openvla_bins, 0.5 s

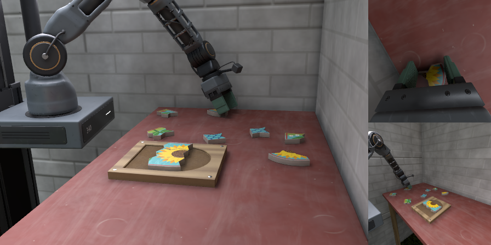R 139 -51 1150, 45 89 1, -50 26 -82, 59. Camera 1176, -3 -96 -29

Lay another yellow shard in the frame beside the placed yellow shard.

125 110 113 129 122 118 134
